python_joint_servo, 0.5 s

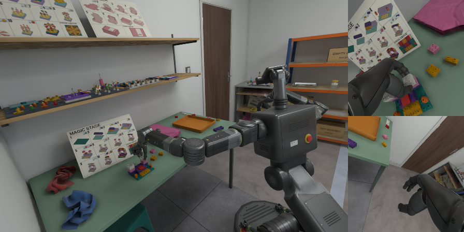R joints 65 69 -28 130 67 -95 47, 449 -300 133, 0 0 -100, 100 0 0, 44, tips 15 17 125, 24 76 125, 6 76 125, -10 40 66, -21 39 60. L joints 99 101 -84 72 92 -56 -3, 386 740 67, 0 -1 -100, -90 -43 0, 26, tips 15 -24 124, 23 -65 125, 7 -65 126, -10 -43 56, -22 -42 51. Torso joints 156. Base. Camera -548 819 648, 89 -30 -34, -35 -93 -9
right.servo_j([1.136, 1.198, -0.489, 2.272, 1.177, -1.664, 0.826])
right.gripper.move(0.044)
right.move_thumb(0.015, 0.017, 0.125)
right.move_index(0.024, 0.076, 0.125)
right.move_middle(0.006, 0.076, 0.125)
right.move_ring(-0.010, 0.040, 0.066)
right.move_little(-0.021, 0.039, 0.060)
left.servo_j([1.723, 1.755, -1.467, 1.262, 1.608, -0.979, -0.058])
left.gripper.move(0.026)
left.move_thumb(0.015, -0.024, 0.124)
left.move_index(0.023, -0.065, 0.125)
left.move_middle(0.007, -0.065, 0.126)
left.move_ring(-0.010, -0.043, 0.056)
left.move_little(-0.022, -0.042, 0.051)
torso.move(0.156)
base.move(0.000, 0.000, 0.000)

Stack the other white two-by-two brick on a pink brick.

right.servo_j([1.139, 1.195, -0.490, 2.272, 1.176, -1.668, 0.826])
right.move_index(0.023, 0.076, 0.125)
right.move_little(-0.021, 0.039, 0.059)
left.servo_j([1.710, 1.755, -1.488, 1.263, 1.622, -0.950, -0.060])
left.gripper.move(0.011)
left.move_thumb(0.016, -0.051, 0.116)
left.move_index(0.022, -0.053, 0.121)
left.move_middle(0.006, -0.051, 0.120)
left.move_ring(-0.011, -0.042, 0.056)
left.move_little(-0.021, -0.041, 0.052)
